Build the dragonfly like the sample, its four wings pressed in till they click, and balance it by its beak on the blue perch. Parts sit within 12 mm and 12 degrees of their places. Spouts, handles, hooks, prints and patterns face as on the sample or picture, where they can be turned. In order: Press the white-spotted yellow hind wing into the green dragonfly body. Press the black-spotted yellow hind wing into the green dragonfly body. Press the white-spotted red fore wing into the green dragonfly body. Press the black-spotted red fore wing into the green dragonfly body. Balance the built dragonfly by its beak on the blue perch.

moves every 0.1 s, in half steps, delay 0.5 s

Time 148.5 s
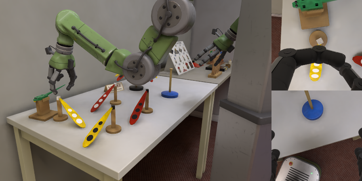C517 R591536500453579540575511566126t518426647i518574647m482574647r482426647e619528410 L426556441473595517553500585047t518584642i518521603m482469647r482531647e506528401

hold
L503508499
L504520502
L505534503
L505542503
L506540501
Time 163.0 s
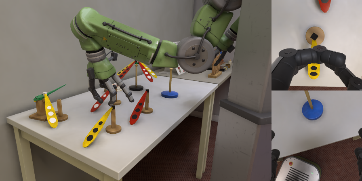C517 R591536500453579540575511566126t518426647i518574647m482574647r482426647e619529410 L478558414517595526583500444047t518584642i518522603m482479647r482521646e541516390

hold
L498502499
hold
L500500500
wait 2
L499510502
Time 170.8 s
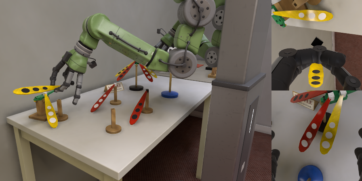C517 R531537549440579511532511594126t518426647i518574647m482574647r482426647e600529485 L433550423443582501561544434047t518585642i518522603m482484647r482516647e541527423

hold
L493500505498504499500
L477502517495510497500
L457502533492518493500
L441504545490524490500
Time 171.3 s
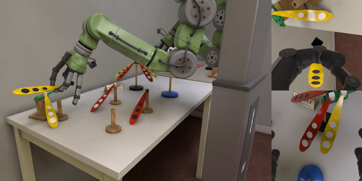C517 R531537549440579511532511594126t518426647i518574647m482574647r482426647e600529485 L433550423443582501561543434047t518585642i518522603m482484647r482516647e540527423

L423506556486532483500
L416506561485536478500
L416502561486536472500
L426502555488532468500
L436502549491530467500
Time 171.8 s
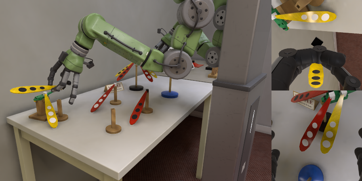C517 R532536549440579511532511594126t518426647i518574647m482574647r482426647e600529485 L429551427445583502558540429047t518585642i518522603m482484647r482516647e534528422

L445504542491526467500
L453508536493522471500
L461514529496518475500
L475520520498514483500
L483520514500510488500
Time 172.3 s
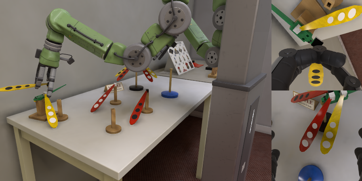C517 R531537549440579511532511594126t518426647i518574647m482574647r482426647e600529485 L408553442466594505539519410047t518585642i518522603m482484647r482516647e500521427

L494520506
L499514502
L503508499500500500500
hold
hold
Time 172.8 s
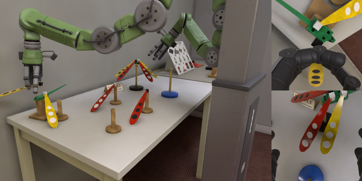C517 R531537549440579511532511594126t518426647i518574647m482574647r482426647e600529485 L397556451490599503525505403047t518585642i518522603m482484647r482516647e476508434

hold
hold
hold
L504496500
hold
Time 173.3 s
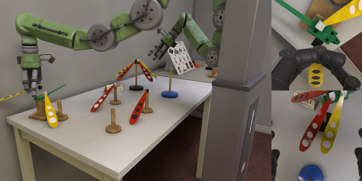C517 R531536549440579511532511594126t518426647i518574647m482574647r482426647e600529485 L395560452495600503522504403047t518585642i518522603m482484647r482516647e474507434

hold
hold
L506508506
L509518509498500499500
L510522508
L507518504
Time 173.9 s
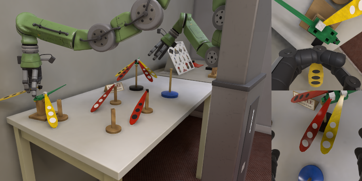C517 R531536549440579511532511594126t518426647i518574647m482574647r482426647e600529485 L395560452494600503522504403047t518585642i518522603m482484647r482516647e474507434

L507514499
L505508498
L503504499
L503502499500502496500
L502504501502502488500
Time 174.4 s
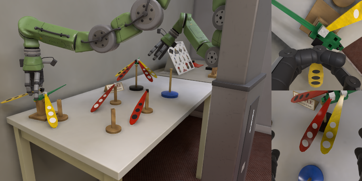C517 R531537549440579511532511594126t518426647i518574647m482574647r482426647e600529485 L396564454495600502522503403047t518585642i518522603m482484647r482516647e474508435

L500504500505500482500
L500504500505500478500
L498504499505502478500
L498502499504500484500
L499500497502500492500
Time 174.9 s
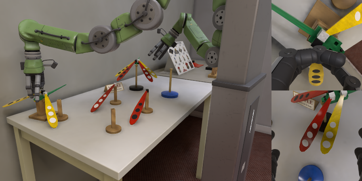C517 R531536549440579511532511594126t518426647i518574647m482574647r482426647e600529485 L397566454497600503521503402047t518585642i518522603m482484647r482515647e474508435

L503500499
hold
L504498500
hold
hold
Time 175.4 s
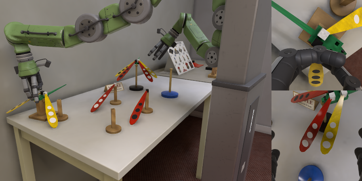C517 R531537549440579511532511594126t518426647i518574647m482574647r482426647e600529485 L396568454515599507522503402047t518585642i518522603m482484647r482515647e464499435

L502504501495498504500
L504508502490498510500
L506512501490498518500
L507510499492498523500
L509514500494500519500i500499501m500501499r500499499
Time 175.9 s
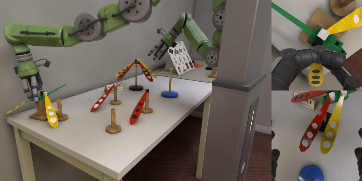C517 R531536549440579511532511594126t518426647i518574647m482574647r482426647e600529485 L396568454515599507522504402047t518585642i518522603m482484647r482515647e463498435

L507518499497500514500m500502498r500498498
L505520498499500511500i500497506m500503498
L505524498498500508500i500495509m500504498r500494497
L506524497497500505500i500495509m500505498r500491497
Lr500489496
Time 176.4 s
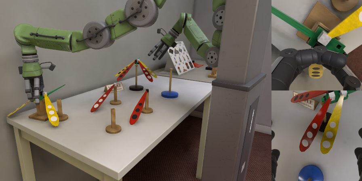C517 R531536549440579511532511594126t518426647i518574647m482574647r482426647e600529485 L396570454504600501523500403046t518585642i518522601m482484647r482516647e469505436

L506514497502500492500
L505506496504502484500
L502500496504502480500i500499506m500501501r500498501
L501496498505500478500i500499506m500503501r500497501
L501496498i500499505m500505501r500496501
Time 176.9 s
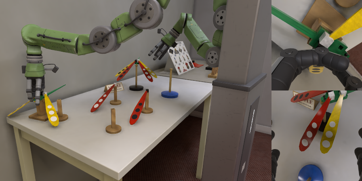C517 R532537549439579511532511594126t518426647i518574647m482574647r482426647e600529485 L396570454494600498523500403046t518585642i518523597m482485646r482517647e474509436

L503496499503500495500i500499506m500507500r500495500
Li500499502m500508498r500493498
L504498500500500500500i500499500m500509497r500492497
Li500500497m500503498r500499499
Li500500496m500500498r500502499
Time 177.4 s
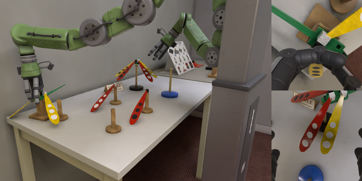C517 R531537549440579511532511594126t518426647i518574647m482574647r482426647e600529485 L396569454509600502523500403047t518585642i518521603m482483648r482516648e467502436

Li500501498m500496499r500505499
L503498499m500494500r500507500
Lm500492502r500505501
Lm500497501r500501501
Lm500500499r500499500
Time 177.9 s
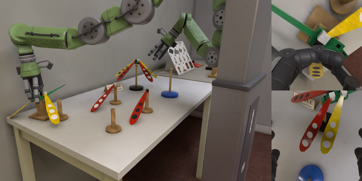C517 R531536549440579511532511594126t518426647i518574647m482574647r482426647e600529485 L397569454510599502523500403048t518585642i518521604m482484648r482516648e465501436

Lr500498499
hold
Lr500500499
hold
hold
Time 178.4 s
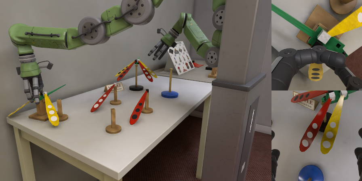C517 R531536549440579511532511594126t518426647i518574647m482574647r482426647e600529485 L397569454510599502523500403047t518585642i518521603m482477649r482523648e466501436

L503494499
L503490499
L503480499
L506468501
L518458508501496503500
L537456516503490506500
L562460525508486511500
L583466532510480515500
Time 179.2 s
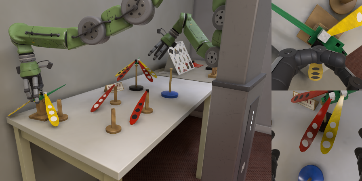C517 R531536549440579511532511594126t518426647i518574647m482574647r482426647e600529485 L396568454510599502523500403047t518584642i518522602m482479647r482521647e466501436

L603476541510474515500
L615484548514472512500
L620488552515470506500
L621488553514470499500
L620488552515472490500
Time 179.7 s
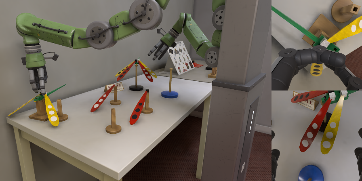C517 R531537549440579511532511594126t518426647i518574647m482574647r482426647e600529485 L403559457505600506529504404047t518584642i518522602m482479647r482521647e475506435

L618490551512472482500
L615490552508474473500
Re500502500 L613490551506474469500e539484492
Re500504500 L603498545504476468500e534478492
L589508538501482469500e523488496
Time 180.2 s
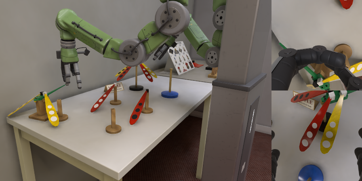C517 R531536549440579511532511594126t518426647i518574647m482574647r482426647e600529485 L432554470492598516551518416047t518584642i518522602m482479647r482521647e503520433

L565514527500488475500e512504500
L542518519500490484500e508508498
L522518510500494491500
L510516503
L503508499
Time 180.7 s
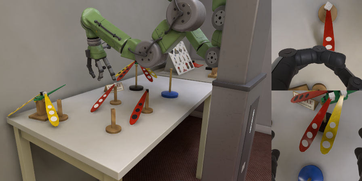C517 R531537549440579511532511594126t518426647i518574647m482574647r482426647e600530485 L462552483508597523573510432047t518584642i518522602m482479647r482521647e517520430

L501502498
hold
hold
hold
hold
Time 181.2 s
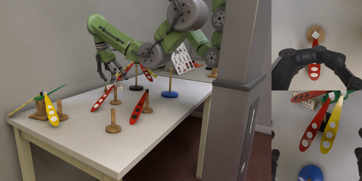C517 R531537549440579511532511594126t518426647i518574647m482574647r482426647e599530486 L472556488519595524578500438047t518584642i518522602m482479647r482521647e519521430

L501500498
hold
L501500498
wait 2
L502508501
L504520505
L505534507502502501500
L504542509
L503538506
L504532502
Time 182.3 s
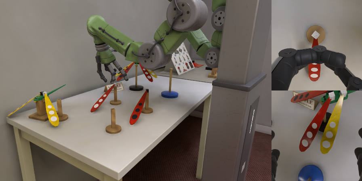C517 R531537549440579511532511594126t518426647i518574647m482574647r482426647e599530486 L472557488519595524578500438047t518584642i518522602m482479647r482521647e519521430

L503520499
L502510496
L501502498
hold
hold
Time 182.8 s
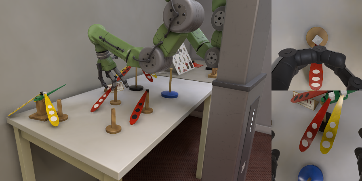C517 R531537549440579511532511594126t518426647i518574647m482574647r482426647e599530486 L472566490519595524577500437047t518584642i518522602m482479647r482521647e520525429

hold
Lm500506500r500493500
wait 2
Lm500503500
Lm500505499r500496499
Lm500507498r500494498
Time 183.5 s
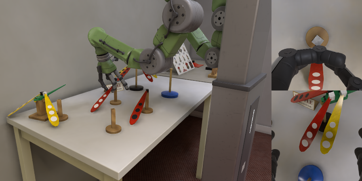C517 R531537549440579511532511594126t518426647i518574647m482574647r482426647e599530486 L472568490519595524577500437047t518584642i518522602m482479647r482521647e520526429

Lm500509497r500493497
Lm500509496r500492496
Lm500510496r500491496
Lm500510496r500490496
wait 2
L501496498
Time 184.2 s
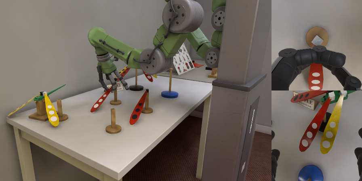C517 R531537549440579511532511594126t518426647i518574647m482574647r482426647e599530486 L472568490519595524577500437047t518585642i518522602m482484647r482516647e520526429

L501490498
L501480498
L498470495
L490462485498494504500
L477458471496488507500
L459462454496478511500
L443472439496470516500
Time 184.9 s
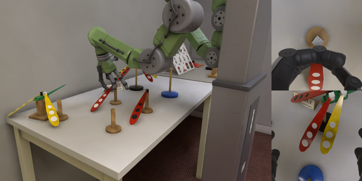C517 R531537549440579511532511594126t518426647i518574647m482574647r482426647e599530486 L472568490519595524578500437047t518585642i518522602m482485647r482516646e520526429

L427484425494464519500
L419492419492460518500
L410494418491456516500
L405494420492456514500
L398496423492456507500
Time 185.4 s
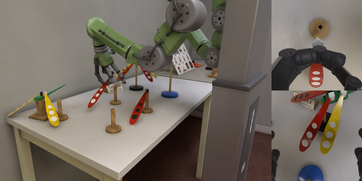C517 R531537549440579511532511594126t518426647i518574647m482574647r482426647e599530486 L467559484512596524583503444047t518585642i518522602m482485647r482516646e520523428

L392494427490456501500
L387494431488456493500
L387496435489458487500
L396502445490462485500
L409508454489466487500
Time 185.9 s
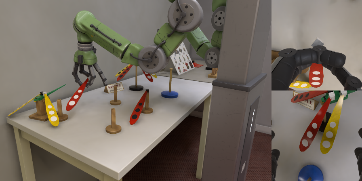C517 R531536549440579511532511594126t518426647i518574647m482574647r482426647e599530486 L444556463490598519596514477047t518585642i518522602m482485647r482516646e517524427

L432514469490474490500
L456516480493482492500
L480516491
L495514497
hold
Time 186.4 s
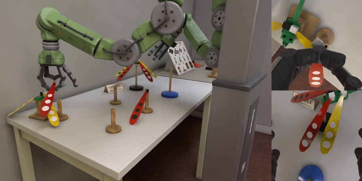C517 R531537549440579511532511594126t518426647i518574647m482574647r482426647e599530486 L415556446494600506599505514047t518585642i518522602m482485647r482516646e491517429

hold
L502498501
hold
L502500501
L501510503497498501500
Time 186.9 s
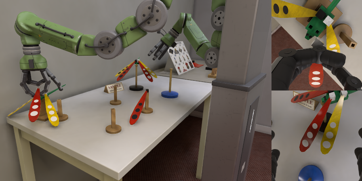C517 R531537549440579511532511594126t518426647i518574647m482574647r482426647e600530485 L404560440501600501596499527047t518585642i518522602m482485647r482516646e479513429

L501520507495498502500
L500520509
L501518507
L501512503
L504510502
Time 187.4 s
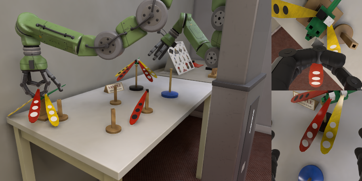C517 R531537549440579511532511594126t518426647i518574647m482574647r482426647e600530486 L404561440500600501596500527047t518585642i518522602m482485647r482516646e480513429

L502504501502500501500
L502502501504500502500
L502502501511500504500
L503504499519500506500
L504504497523500508500
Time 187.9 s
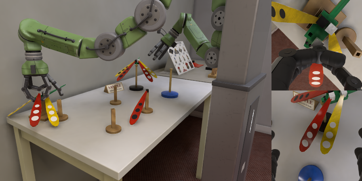C517 R531537549440579511532511594126t518426647i518574647m482574647r482426647e600530486 L404566442499600498596501528047t518585642i518522602m482485647r482516646e480514431

L503506495521500507500
L504506497516500504500
L502502496
L504500497504500502500
L503500499
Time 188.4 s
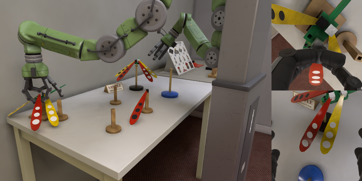C517 R531537549440579511532511594126t518426647i518574647m482574647r482426647e600530486 L404568443497600506596501528047t518585642i518522602m482485647r482516646e481516429

hold
hold
hold
hold
hold
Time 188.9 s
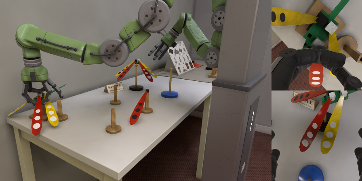C517 R531536549440579511532511594126t518426647i518574647m482574647r482426647e600530486 L404569442493598518596501528047t518585642i518522602m482485647r482516646e484518426

L504498502
hold
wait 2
L502498501492502498500
L502500501486502497500
L501504503482502495500
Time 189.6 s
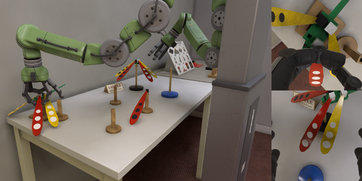C517 R531537549440579511532511594126t518426647i518574647m482574647r482426647e600530486 L404569442493598518596502528047t518585642i518522602m482485647r482516646e485518426

L501508503482500495500
L501512503484500496500m500501500r500498500
L503518504486500497500i500499503r500496500
L504520502489500496500i500498506r500494500
L505522503490500497500i500496508r500492499
Li500495509m500502500r500490498
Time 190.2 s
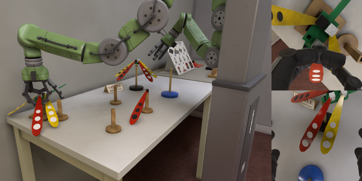C517 R531536549440579511532511594126t518426647i518574647m482574647r482426647e600530486 L404569442495599510596502527047t518585642i518522602m482485646r482516646e483517428

Lm500503500r500488496
L506514501505500498500
L505504498511500501500
L504500497514502503500i500500504m500503498r500499498
L502496496516502504500i500500504r500499498
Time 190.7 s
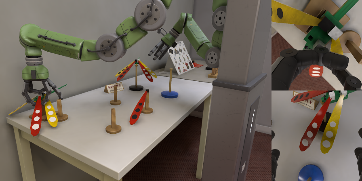C517 R532536549439579511532511594126t518426647i518574647m482574647r482426647e600530486 L403570442497600500596503527046t518585642i518523598m482485647r482518648e480515430

L502496496i500501503m500505497r500500498
L504496497i500501503m500506497r500497498
Lm500508497r500495498
Li500499500r500493499
hold
